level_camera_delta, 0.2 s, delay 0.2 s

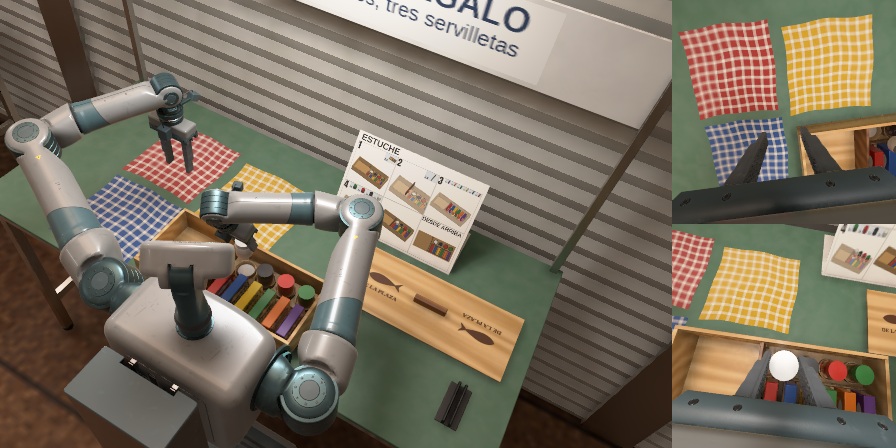R -150 1245 957, 19 93 33, 87 0 -49, 47. L -359 1182 1186, 0 100 0, 87 0 -48, 60. Base. Camera 1390, 6 77 64, 100 -8 0

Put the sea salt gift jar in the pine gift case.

R498509499500500500494 L500500500 B500500500
